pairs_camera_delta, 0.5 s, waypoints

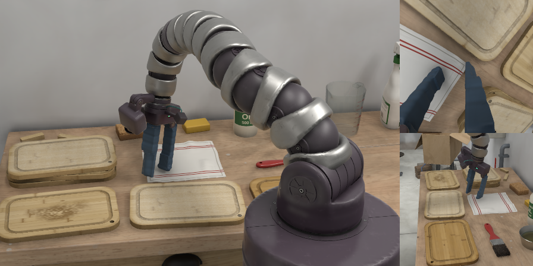R -136 103 1796, -14 95 26, -58 13 -80, 55. Camera 938, 0 -89 -45

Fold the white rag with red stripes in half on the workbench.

position x=-2 y=+15 z=-3 rotation rx=+8.2 ry=+2.9 rz=-5.5
